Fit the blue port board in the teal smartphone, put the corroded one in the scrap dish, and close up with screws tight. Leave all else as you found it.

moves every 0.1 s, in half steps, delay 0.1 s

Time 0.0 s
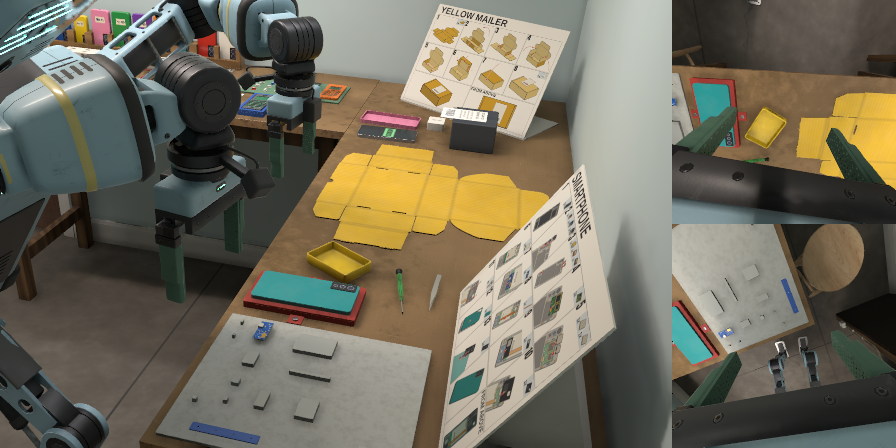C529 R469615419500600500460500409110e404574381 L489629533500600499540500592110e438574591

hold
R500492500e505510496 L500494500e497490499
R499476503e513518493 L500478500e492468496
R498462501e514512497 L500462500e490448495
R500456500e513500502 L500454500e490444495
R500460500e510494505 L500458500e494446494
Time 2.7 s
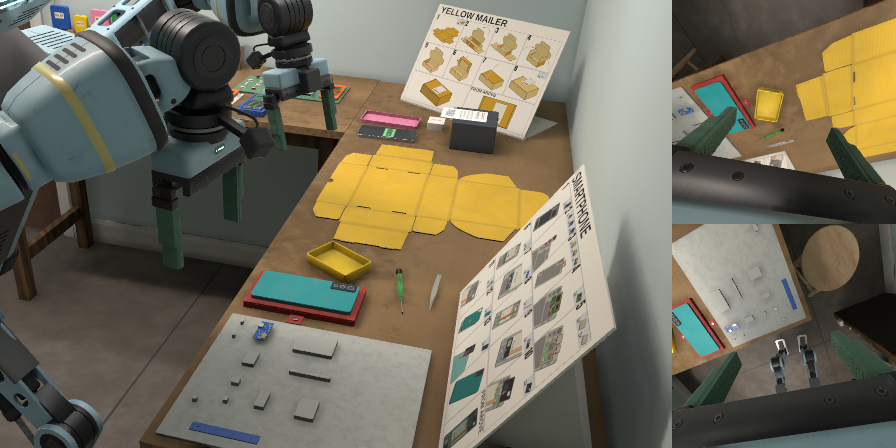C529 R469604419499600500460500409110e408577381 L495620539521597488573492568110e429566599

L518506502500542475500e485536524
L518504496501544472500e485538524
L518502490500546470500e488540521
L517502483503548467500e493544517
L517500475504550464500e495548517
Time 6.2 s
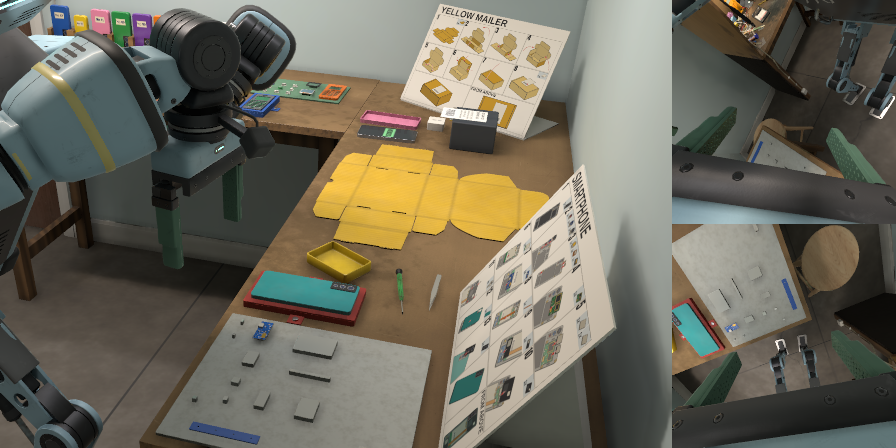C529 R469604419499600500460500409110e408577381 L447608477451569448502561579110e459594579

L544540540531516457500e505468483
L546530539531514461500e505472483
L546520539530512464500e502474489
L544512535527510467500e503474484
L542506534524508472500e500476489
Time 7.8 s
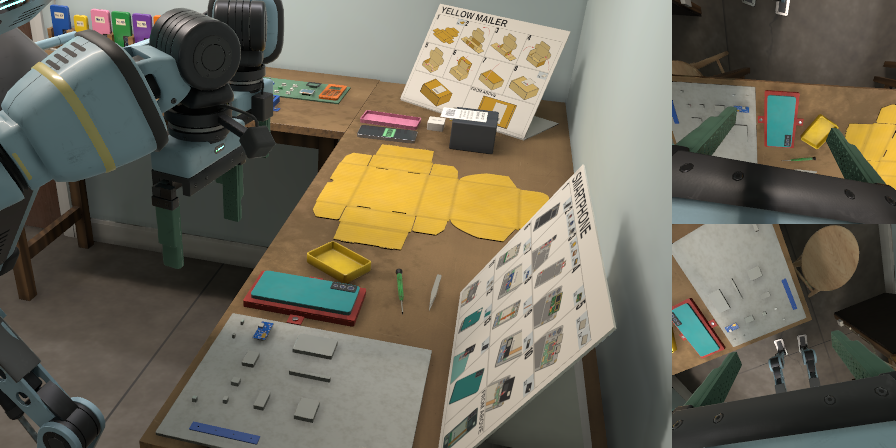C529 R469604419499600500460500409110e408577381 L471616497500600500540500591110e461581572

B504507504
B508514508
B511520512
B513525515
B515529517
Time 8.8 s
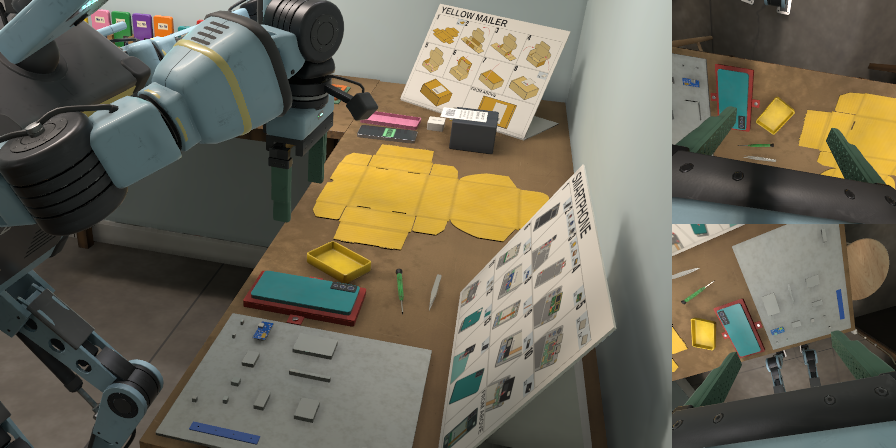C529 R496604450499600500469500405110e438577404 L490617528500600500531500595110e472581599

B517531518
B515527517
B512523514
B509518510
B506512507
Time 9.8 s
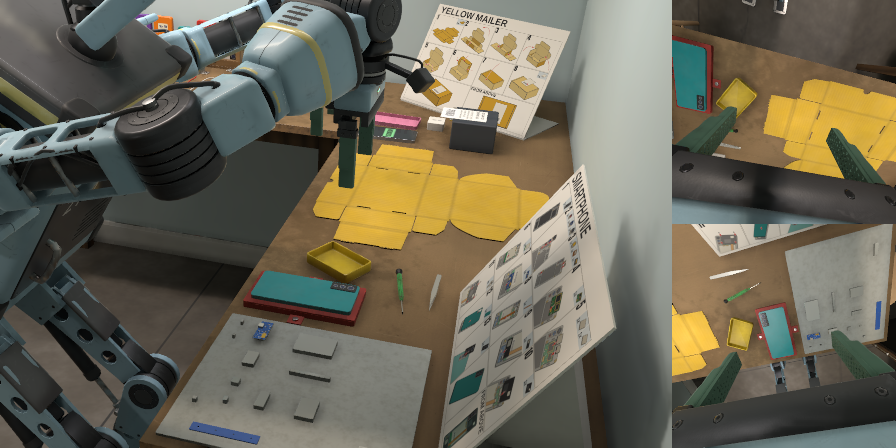C529 R513604473499600500476500403110e460577426 L502616550500600500524500597110e479581623

hold
hold
R494512502506510498460e494498483
R489526506512520498460e488500466 L501502497500500500460
R480546509523536498460e481518441 L503510484500500500460
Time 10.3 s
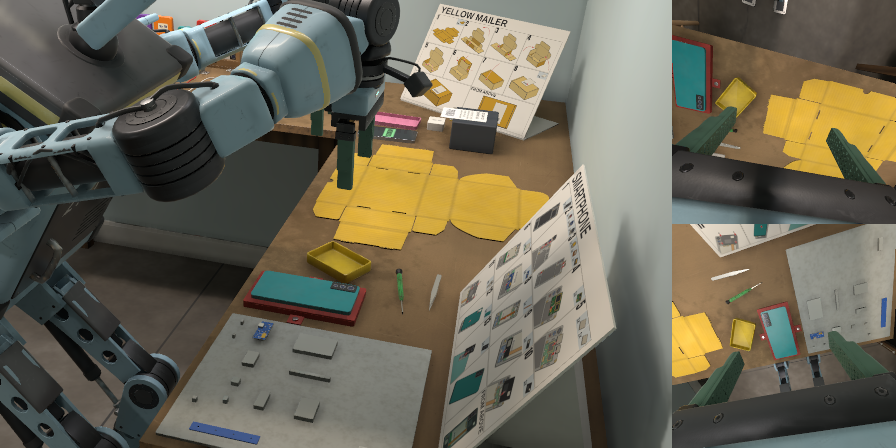C529 R513606474500600503471503404096e460577424 L502617551500600500524500597110e479581623

R474564516534552499460e477542423 L506522468500500500460
R469576515541560502460 L511540441500500500460
R466578518543560508460 L513554417500500500460
R466578518544560512460 L517564405500500500471
R466576518546560516469 L518568400e544516414
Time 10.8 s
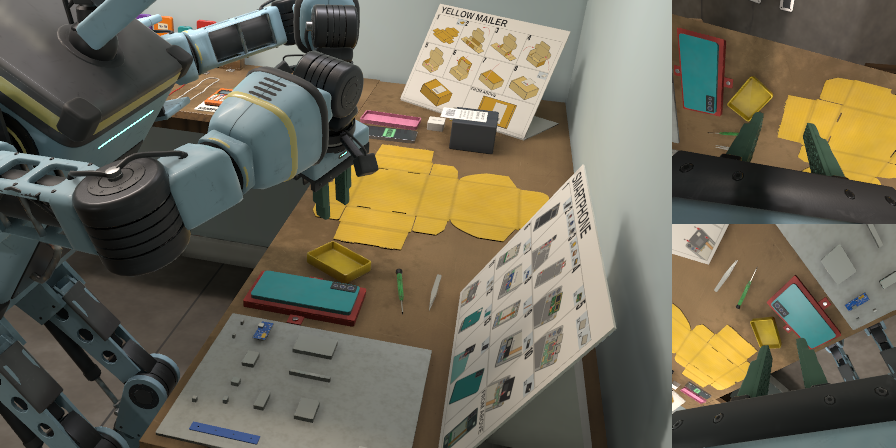C529 R505624478507594533429528436024e454589406 L504627536500600500524500597043e486582613

R466574518547556519500 L518570400e539518408
R466574518548554523500 L517568398e534524405
R466574518548552528500 L519568398e529528403
R466574516549548531500 L520570400
R466572516551544535500 L518568402
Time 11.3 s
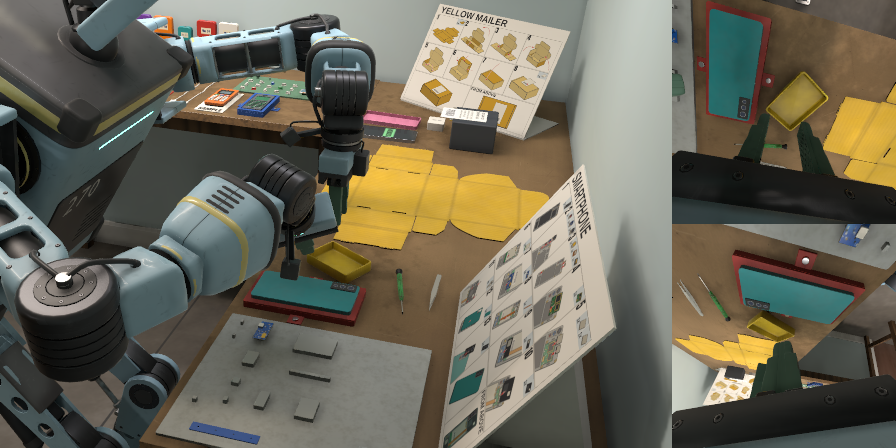C529 R496645483516574565403525494000e441610390 L509646508500600500524500597035e496589588

R467572516547540536500e445570475 L517568409500502500500
R480556516532526525500e464548489 L511558441
R491542516517512513500 L506546475
R498522513 L504524494
R499508504501502502500
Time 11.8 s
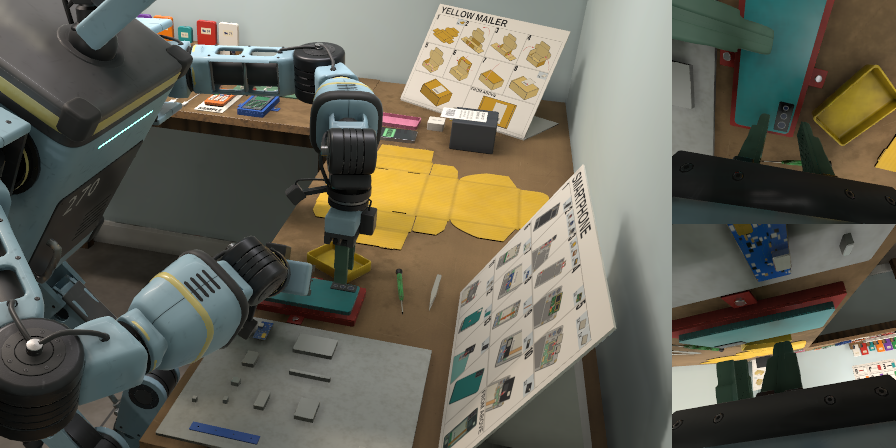C529 R490661488519556581403500523000e430627386 L511662492500600501525500597035e498598568

L500500500
hold
L500502500500500500492
R503504501 L502512499
R503506503 L504524499
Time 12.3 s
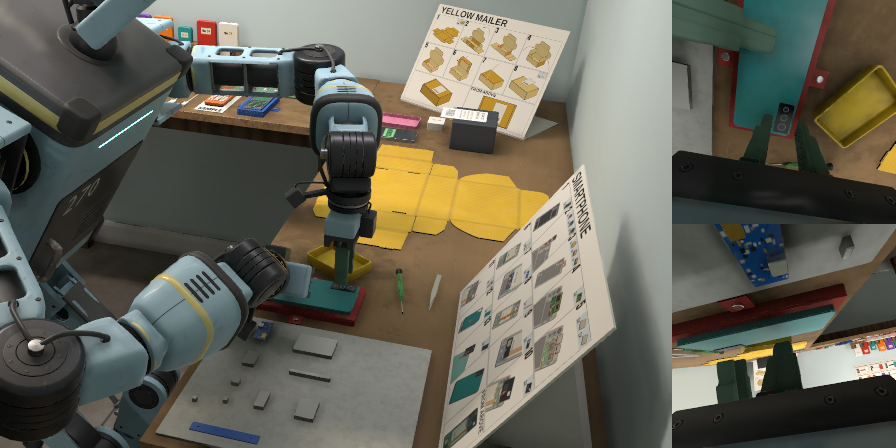C529 R490661488520556580403500524000e430627385 L511662492500600500525500597027e498598568

R505512502 L502528499
R505514502 L500524500
R503516503 L500516500
R501518502501500497500 L500512500
R501520497 L500514500
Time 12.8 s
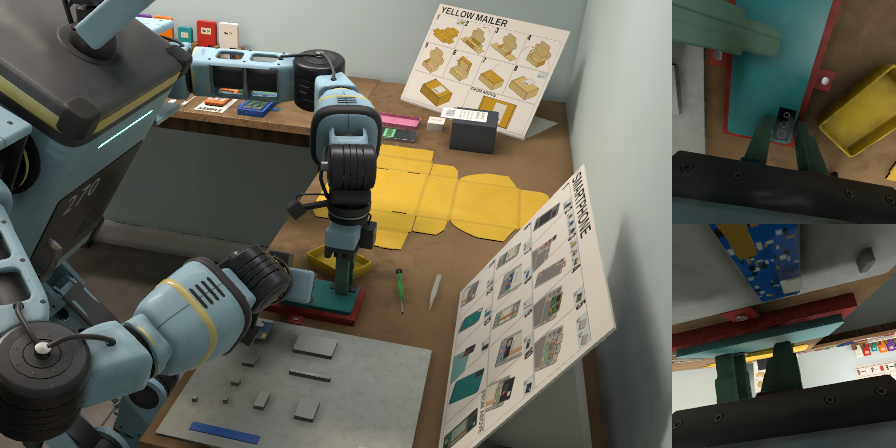C529 R491664489520556580403500524000e430628387 L512667492500600500525500597027e498601567

R500524494 L500514500500498500473
R499528496
R499532496
hold
hold
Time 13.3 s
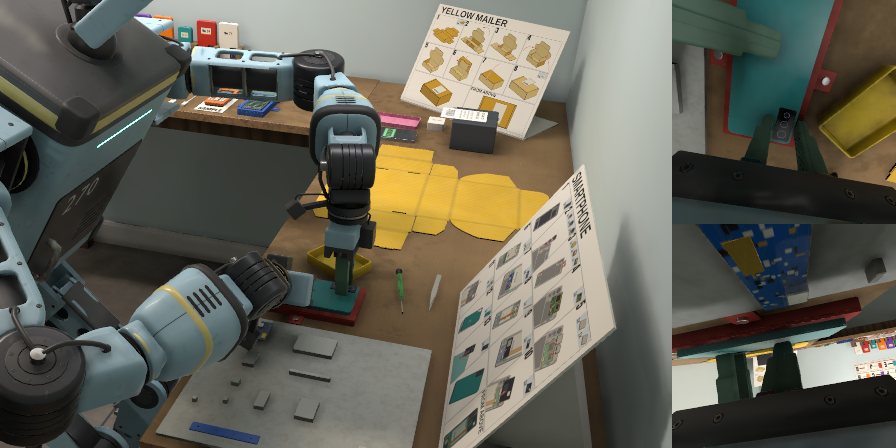C529 R491664488522553582403502524000e429630387 L512667492500600499525501597027e498601568

hold
hold
hold
hold
R497528497490498508500 L501514497503500501506
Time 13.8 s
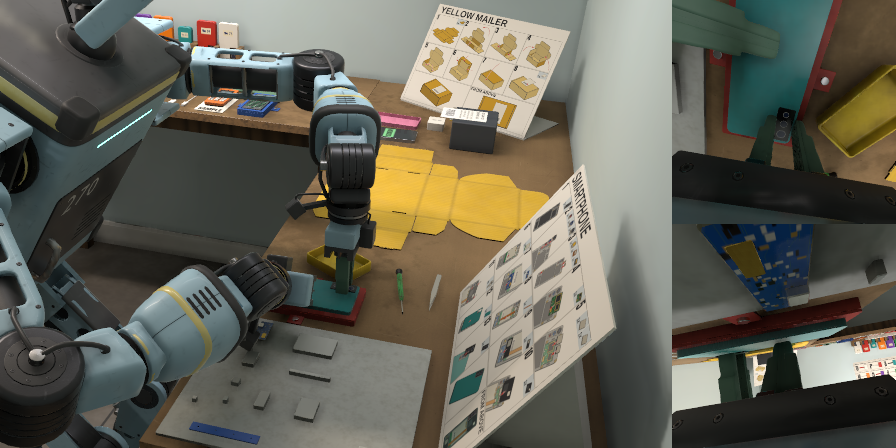C529 R491664488522553582403502524000e429631386 L512667492501600499525501597019e498601568

R497522497489498510500 L502512499
R497516499489500510500 L502502499
R497512499490500508500 L501490504500500500500
R498510501 L503478501
L501474497
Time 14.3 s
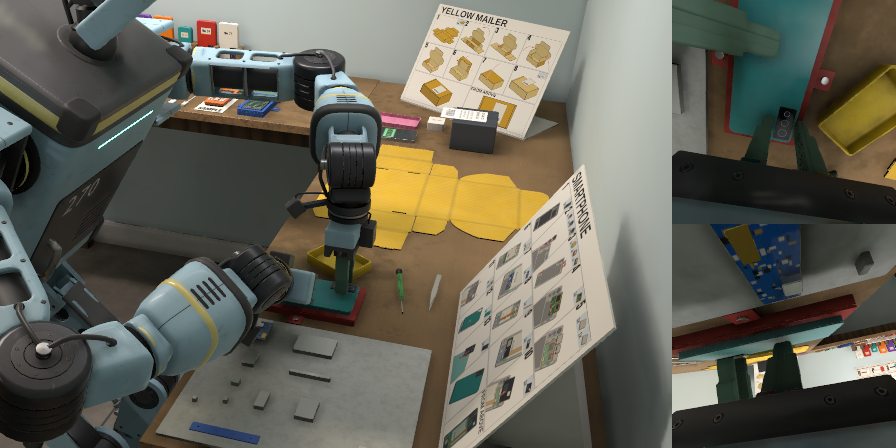C529 R491664488519557580403499524000e431629387 L512665492500600500525500597027e498601567

L499484498
hold
hold
hold
R500512500500500500500 L502512499
R501514502501500497500 L503524501501500502500
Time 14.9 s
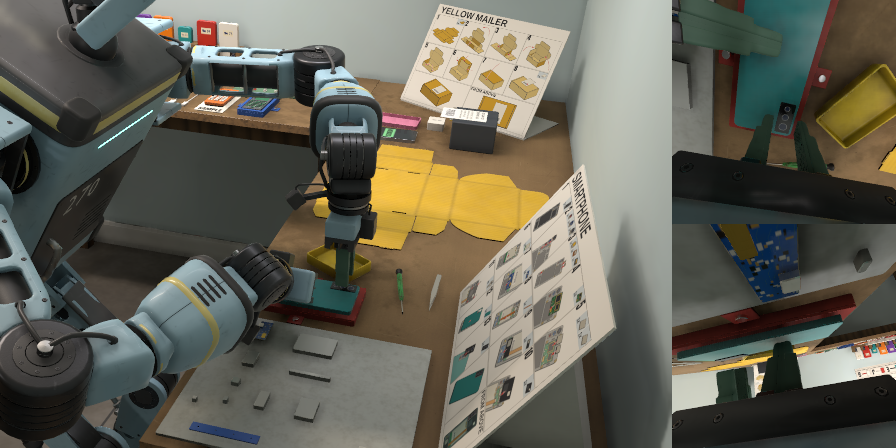C529 R491664488519558579403499524000e431628387 L512662492500600500525500597027e498599568

R500522500 L501528502
R497532497 L500522500
R496538495 L500516500
R496542495 L502514499
R498544494494498506500
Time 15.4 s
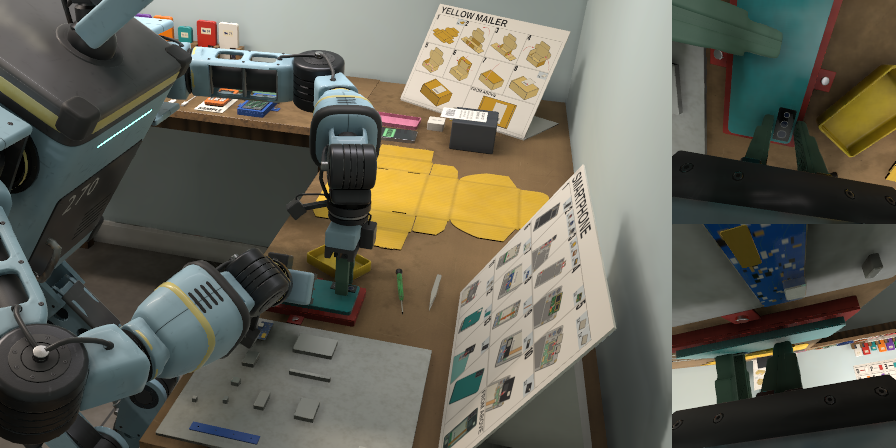C529 R491664489521555581403501524000e430630387 L512667492500600500525500597027e498601567

L502514499500500500474
hold
R495544498
hold
hold
hold
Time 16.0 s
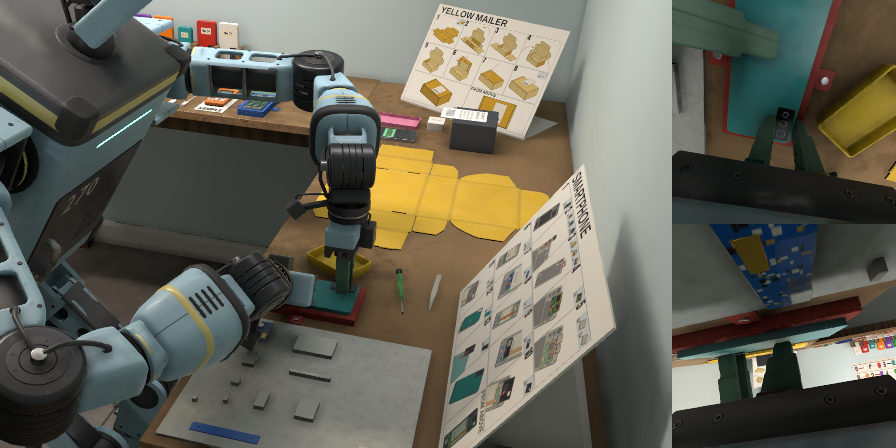C529 R492664488521553582403501523000e429631387 L512667492501600499525500597022e498602568

hold
L502516499503500501500
hold
hold
L502510499
